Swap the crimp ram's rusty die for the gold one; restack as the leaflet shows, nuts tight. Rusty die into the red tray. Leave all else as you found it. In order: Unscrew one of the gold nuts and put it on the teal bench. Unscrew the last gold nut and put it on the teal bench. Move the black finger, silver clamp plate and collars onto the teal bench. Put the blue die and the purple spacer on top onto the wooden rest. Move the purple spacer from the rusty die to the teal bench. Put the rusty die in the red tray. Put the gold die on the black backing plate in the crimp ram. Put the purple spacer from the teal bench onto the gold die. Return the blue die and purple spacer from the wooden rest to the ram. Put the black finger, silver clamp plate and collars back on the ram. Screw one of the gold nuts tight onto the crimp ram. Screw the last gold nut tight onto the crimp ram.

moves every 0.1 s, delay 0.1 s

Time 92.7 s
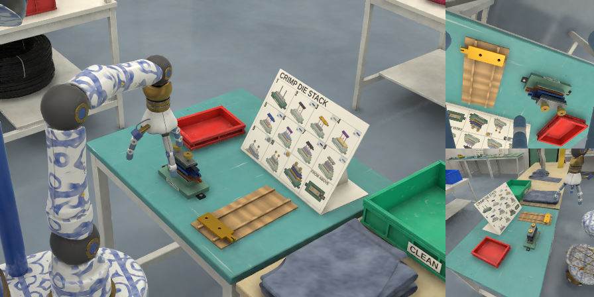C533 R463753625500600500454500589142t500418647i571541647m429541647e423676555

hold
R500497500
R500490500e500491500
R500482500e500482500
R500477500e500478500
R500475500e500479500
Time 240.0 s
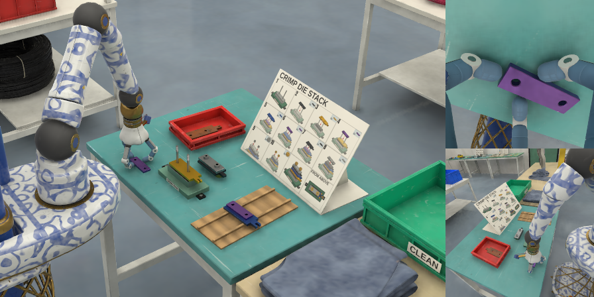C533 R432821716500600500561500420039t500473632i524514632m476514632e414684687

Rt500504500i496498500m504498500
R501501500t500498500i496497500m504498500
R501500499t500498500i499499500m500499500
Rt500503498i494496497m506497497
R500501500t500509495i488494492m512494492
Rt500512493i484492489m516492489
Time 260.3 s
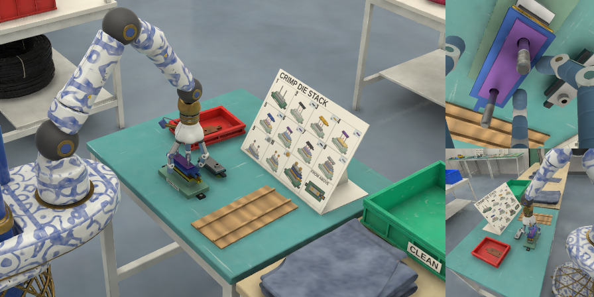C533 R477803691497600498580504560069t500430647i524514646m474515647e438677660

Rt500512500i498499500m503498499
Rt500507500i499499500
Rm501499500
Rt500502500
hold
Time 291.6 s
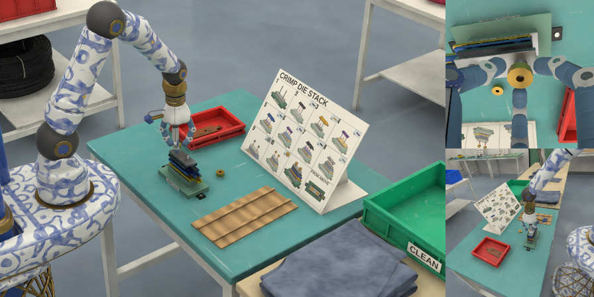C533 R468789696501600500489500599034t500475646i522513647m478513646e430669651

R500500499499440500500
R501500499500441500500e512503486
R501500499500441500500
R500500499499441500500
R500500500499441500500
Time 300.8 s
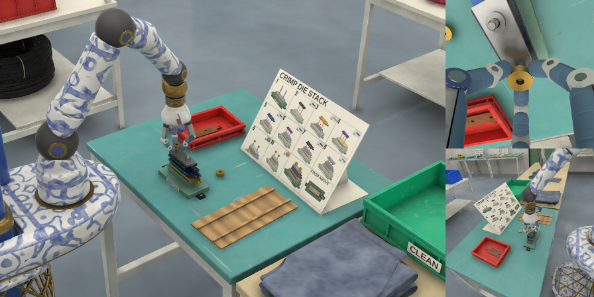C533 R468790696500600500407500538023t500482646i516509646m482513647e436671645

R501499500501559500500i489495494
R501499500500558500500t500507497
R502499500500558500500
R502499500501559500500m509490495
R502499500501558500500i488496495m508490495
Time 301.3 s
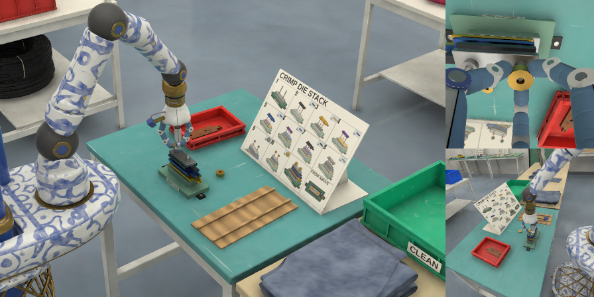C533 R467790696500600500492500600022t500482646i517509645m483512646e431669650

R502499500500558500500
R502499500500558500500
R501499499501559500500
R501499499501559500500
R501499499500558500500
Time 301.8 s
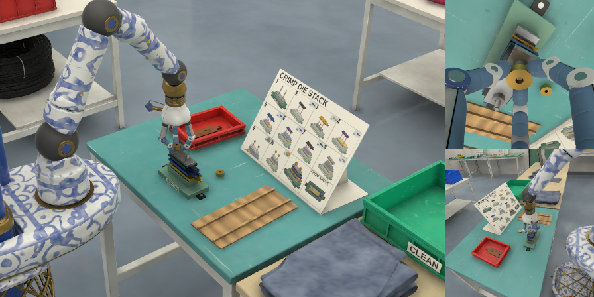C533 R467790696500600501585500552022t500481646i517508645m483511646e426669655

R501499499500558500500
R501499499500558500500
R500499499500558500500
R500499499500558500500
R500499499500559500500
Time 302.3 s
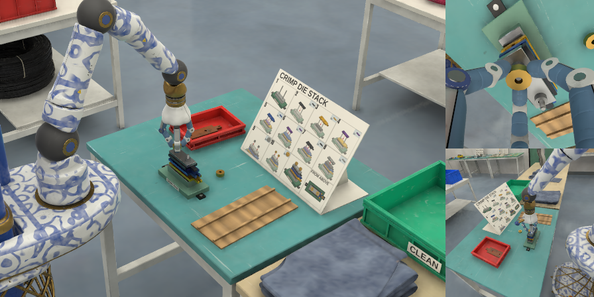C533 R468790696500600500585500448022t500481646i516508645m482510646e422669660

R499499499500559500500
R499499499501558500500
R499499500501558500500t501509496i491496496
R499499500500558501500
R499499501500554501500
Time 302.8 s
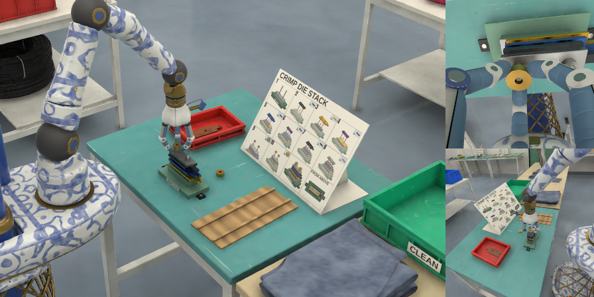C533 R468790696501600501492501400022t500481646i515509645m482510646e418670665

R499499501500534500500
R499499501500512500500
hold
hold
R499499501500498500500t500504498i495498498m504495498
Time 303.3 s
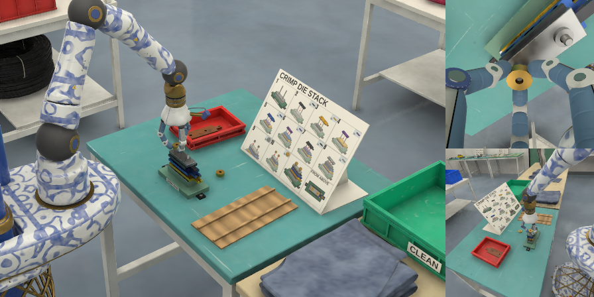C533 R468790695500600501442501418022t500481646i516509646m482511646e415671668

R499499501500493500500t500499500i499500500m501500500
R499499501500473500500i501500500m499500500
R500499500500452499500t500499500i501501500m498501500
R500500500500442499500t500498500i501500499
R499500500499440500500t500497500i502500499m497502500
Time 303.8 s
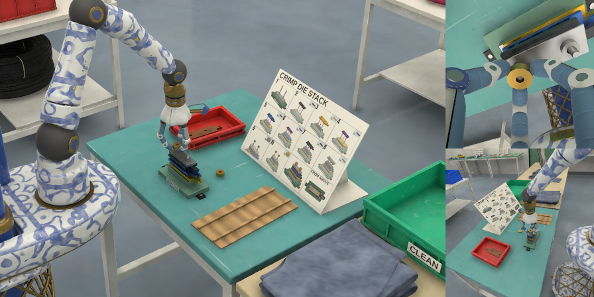C533 R468790696501600501488501401026t500479646i518510646m481511646e418670665

R500500499499440500500t500497500m498501500
R501499499500441500500i502501500
R500499499500441500500
R500500500500441499500t500499500i502501501
R500500500500440499500t500499500i502501501
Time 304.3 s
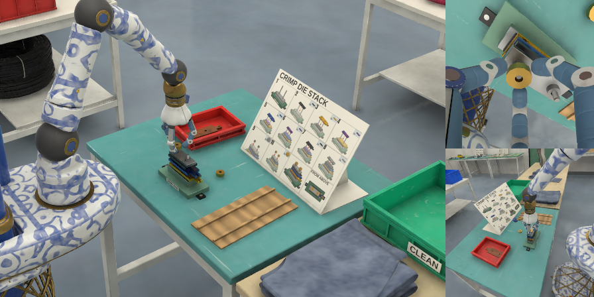C533 R468790696500600500578500437031t500476646i520511646m479512647e421669660

R500500499499441500500t500499500
R500500499499441500500
R501500500499441500500m499500500
R501500500499441500500
R500500500499441500500
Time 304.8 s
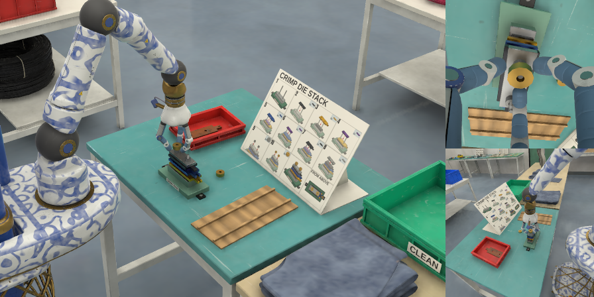C533 R468790695501600500590499543033t500475646i522512646m479512647e426669656

R500500500499441500500i500501500
R500500499500441500500
R500500499500441500500
R500500499499441500500
R500500500499440500500e512502489
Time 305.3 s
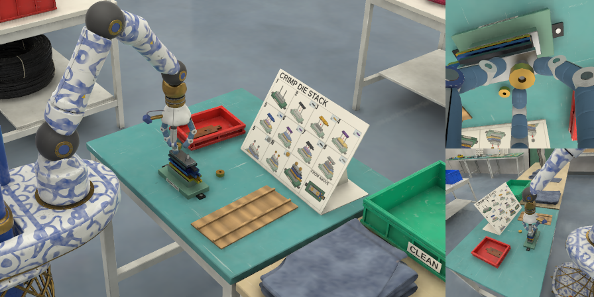C533 R468790695501600501490500599034t500475646i522513646m478512647e431669650

R500499500499441500500
R500499499499441500500
R500500500499441500500
R500501500499441500500
R500500499499441500500
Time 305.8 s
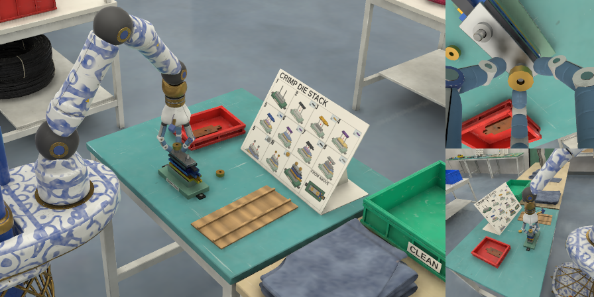C533 R468790695501600500410500544034t500475646i522513646m478512647e436670645

R500500499500441500500
R500500500500445500500
R500500500500466500500
R500500500500488500500
hold
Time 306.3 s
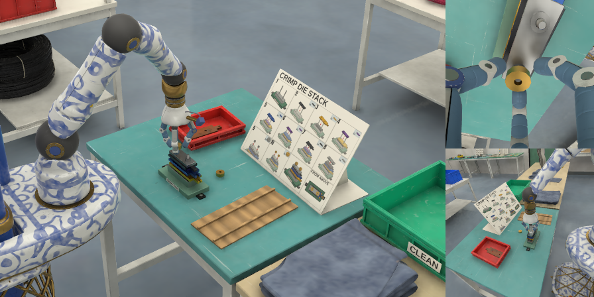C533 R468790695501600500413501451034t500475646i522513646m478512647e441673640

hold
R500500500500501500500t500502500i498498500m503499500
R500500500500502500500t500505500i496497500m504498500
R500499500500504500500m504498500
R500499500500505500500t500505500i496498500m504498500
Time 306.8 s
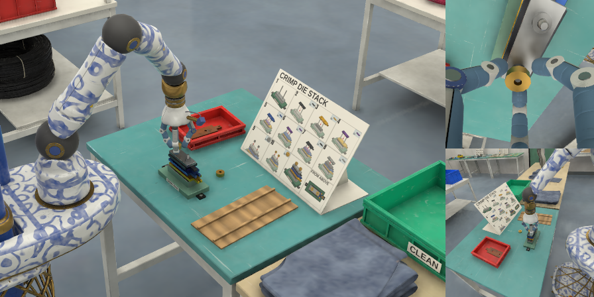C533 R468790695501600500412501452028t500478646i519511647m480511647e441673640

R500500500500508500500t500501500i498499499m502499499
R500500500500515500500t500503498i495497497m506496497
R500500500500530500500i496498498
R500500500501545500500t500504499i496498499m506495498
R501499500501554500500t500505498i495498498m506494497
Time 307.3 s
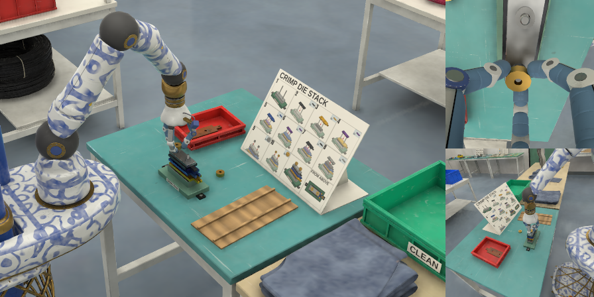C533 R467790696501600500401501486023t500481646i516509645m482512646e440672642

R501499500501558500500t500505498i494497497m507492496
R501499500500559500500t500506497i492496496m509491495
R501499500500558500500t500506498i491495496m509490495
R501499500501558500500t500507497i490494495m510489494
R501499500501558500500i489494495m510488494
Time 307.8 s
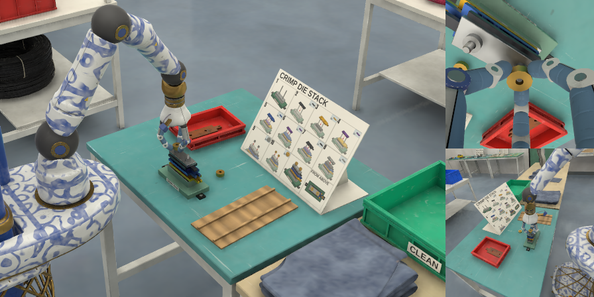C533 R467790696500600500441500581022t500482646i516509645m483512646e434670648

R502499499500558500500
R502499499500558500500t500507497i488495495
R502499499501558500500
R501499499501559500500
R501499498500559500500
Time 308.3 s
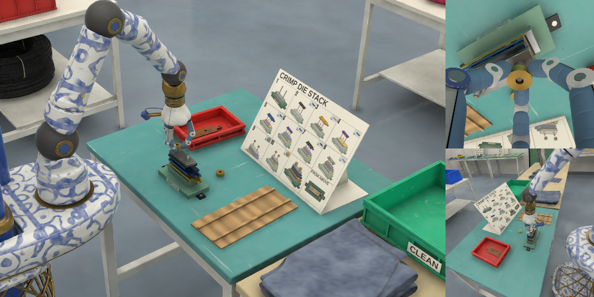C533 R467790696500600501545499589021t500482646i516509646m484512646e429669653

R501499498500558500500
R501499498500558500500
R500499498500559500500i487495494m508488495
R500499498500559500500
R500499497500558500500
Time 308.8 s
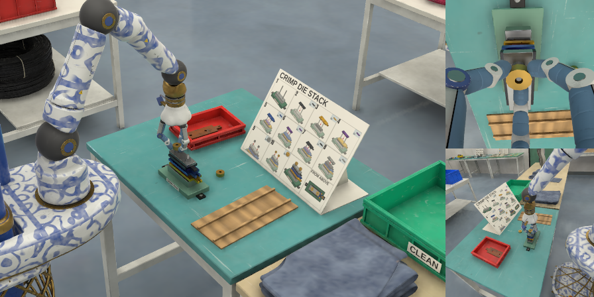C533 R468790696501600500600499499021t500481646i516508646m484511647e425669658

R499500497501558500500
R498500498501558500500
R498499498500558501500
R498500499500558501500
R498500499500558501500
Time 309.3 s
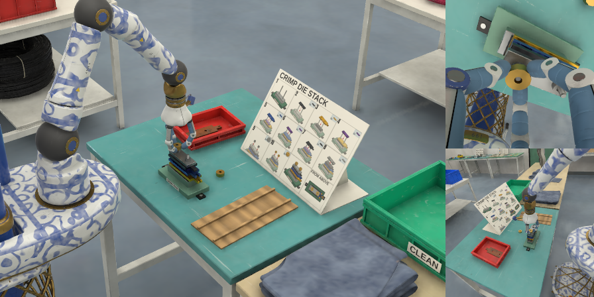C533 R468790696501600501545500411021t500481646i516508646m484510647e420669662

R497499500500559501500
R497500500500558501500
R498500500500554500500
R498500501500534500500t501509496i488496494m508489494
R498500501500512500500
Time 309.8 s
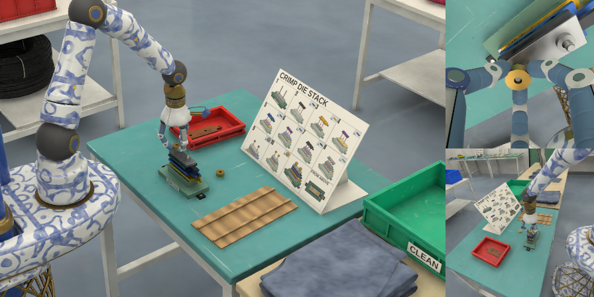C533 R468790695501600501444501417021t500481646i515508646m483510647e415671668

hold
hold
R500500500500500500500
hold
hold
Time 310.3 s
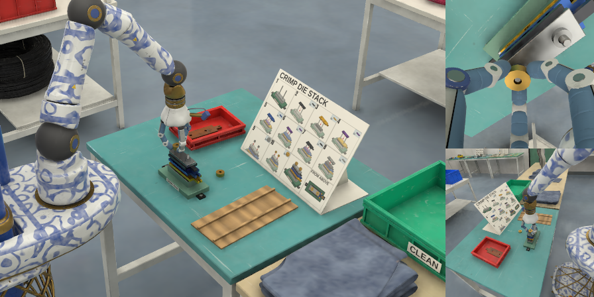C533 R468790695501600501442501419021t500481646i514509645m482509647e415671668

Ri490495495
R500500500500500500500
hold
hold
hold
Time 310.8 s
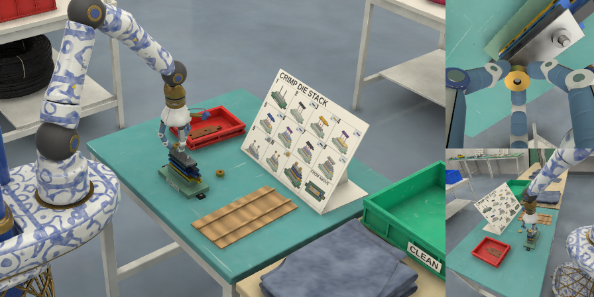C533 R468790695501600501441501419021t500481646i514509645m482509647e415671668

R499499501500498500500t500506498i494496497m508493496
R498499502499492501500t500502499i498499499m502498499
R498499502499473500500t500499500i501500500m499500500
R498500502500452500500t500499500i501501500m498501500
R499500500500442500500t500498500m498501500
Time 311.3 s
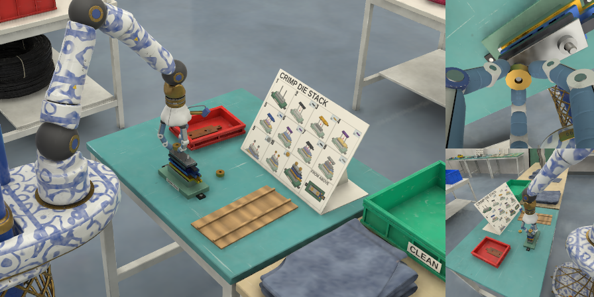C533 R468790695501600500466500406025t500479646i516511646m481509647e416671668

R500499499500440500500t500498499i501500499m497502500
R500499500500441499500t500497500i502500499m497502500
R500500500500441499500t500498500i502500499
R500500500499440500500
R500500500499441500500i501500500m499501500
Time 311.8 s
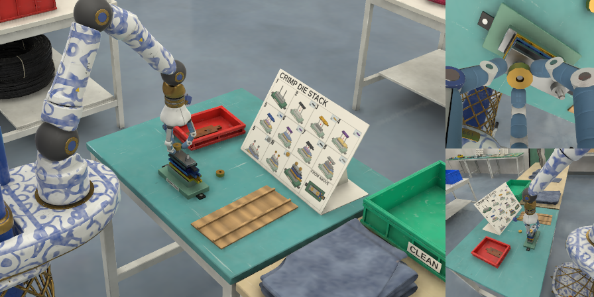C533 R467790695501600500571500429031t500476646i518511645m478511647e420669662

R501500499500441500500
R501499499500441500500
R500499500499441500500t500499500i502501501
R500500500499441500500m501501500
R500500499499441500500i502501501
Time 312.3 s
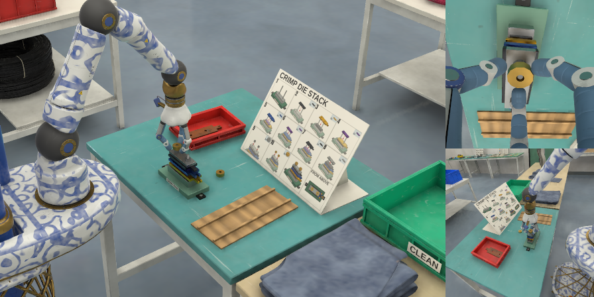C533 R468790696501600500594499533033t500476646i520512646m477512647e425669657

R501500499500441500500
R500500500500441500500
R500500500499441500500
R500500499499441500500i501500500
R501500500499441500500
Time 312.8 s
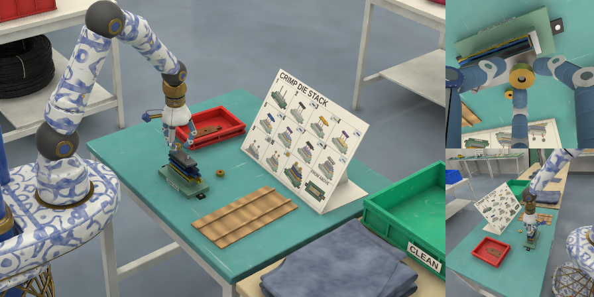C533 R468790695501600500511500599034t500475646i521512646m478513647e429669652

R501500500499441500500
R500500500499441500500
R500500499500441500500e512503486
R500500499500441500500
R500500499499441500500
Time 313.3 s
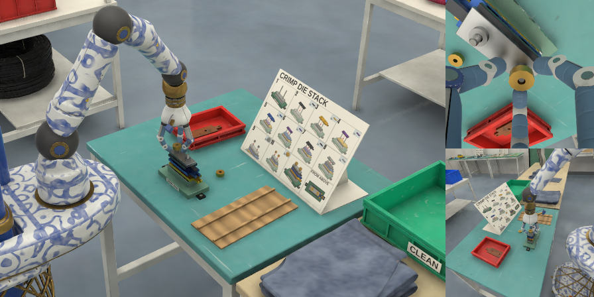C533 R468790695500600500416500554034t500475646i522512646m478513647e435670647

R500500500499441500500
R500500500499441500500
R501500499500445500500
R500500500500465500500
hold
